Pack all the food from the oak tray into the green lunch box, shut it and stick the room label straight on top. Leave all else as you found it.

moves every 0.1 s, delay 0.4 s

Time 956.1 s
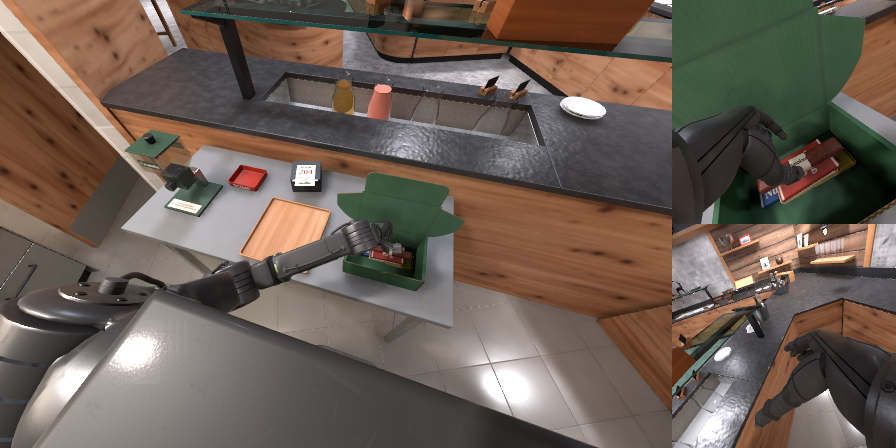C556 R622515308516557581596510473081t513490603i518589604m503590605r489590602l476588586e602494204 L540645335537593494468507406029t513489604i513432605m506464558r492466551l482466545e444617292 E517556

L487465494518517501500
L487465493518517501500
L487465493518517500500
L487465493519517500500
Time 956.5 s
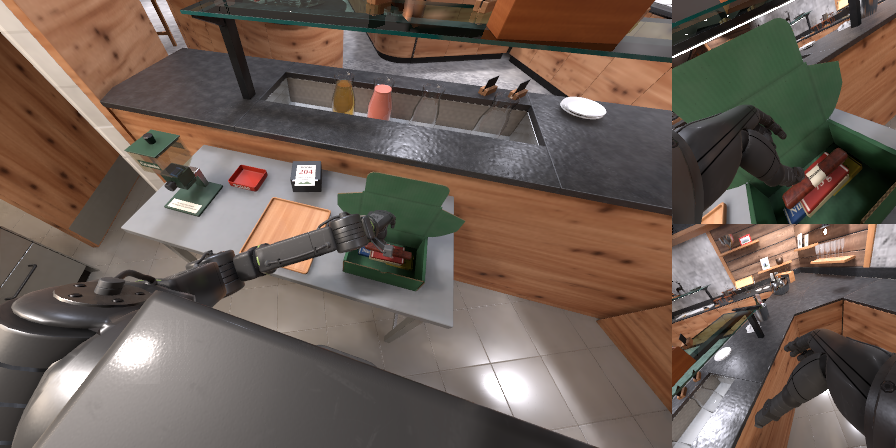C556 R622515308516557581596510473081t513490603i518589604m503590605r489590602l476588586e602494204 L536630334537593507450526418030t513490604i513432605m505463562r492466555l482467549e434612297 E517556

L487465494519517500500
L487466494519517500500e474473514
L487467494517516500500
L490476495512511500500
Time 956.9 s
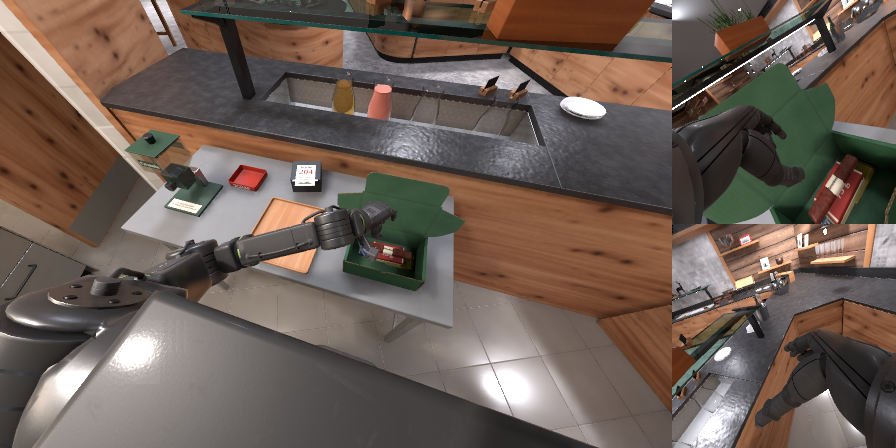C556 R622515308517557581596510473081t513490603i518589604m503590605r489590602l476588586e602494204 L533621332538591517437539433030t513490604i513432605m505464562r492466555l482467550e428608299 E517556

L494486497507506500500
hold
hold
hold
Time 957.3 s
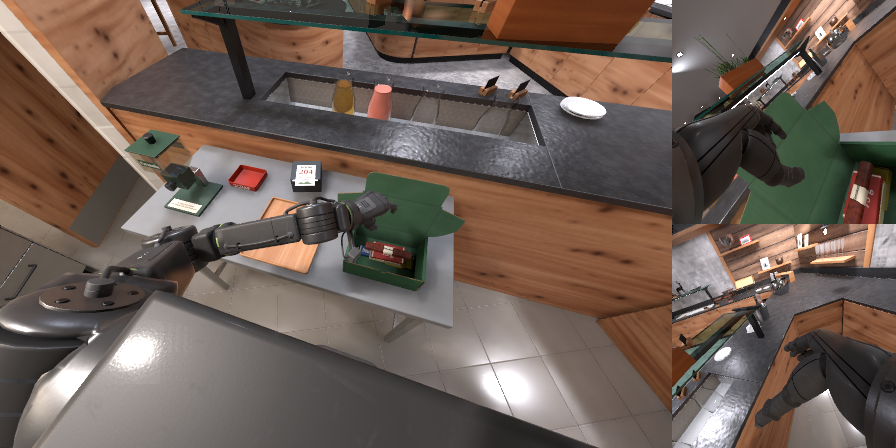C556 R622515308517557581596510473081t513490603i518589604m503590605r489590602l476588586e602494204 L529610331542586529427551455030t513490604i513432605m505464562r492466555l482467550e420600303 E517556

hold
hold
hold
hold
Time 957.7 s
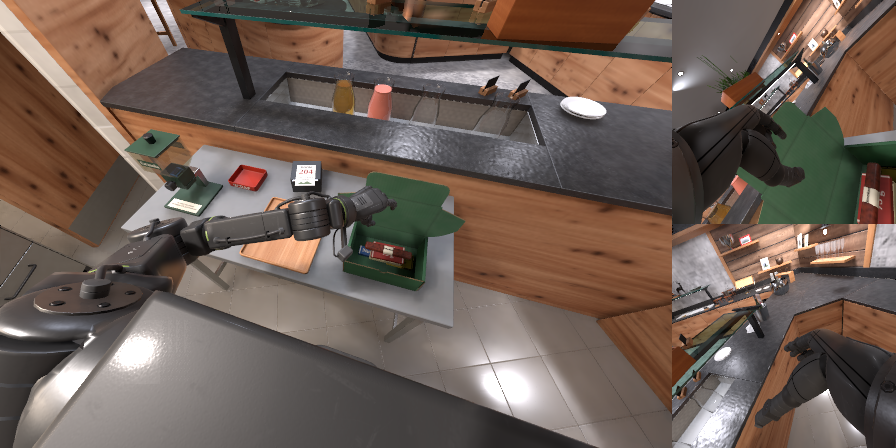C556 R622514308517557581596510473081t513490603i518589604m503590605r489590602l476588586e602494204 L528606331543584532424553462030t513490604i513432605m505464562r492466555l482467550e417597305 E517556

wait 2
Lt503498501i500497500m500500501
Lt523486499i501484498m500501513r500501506l500500501
Lt541466489i504465490m498476538r499494527l500501511
Lt542449474i506456481m498432537r495461545l493482534
Lt520441463i507467482m499414513r494423529l484446532
Lt493449465i506483488m501432490r495421504l483432511
Lt485469478i504495495m501468484l488449493
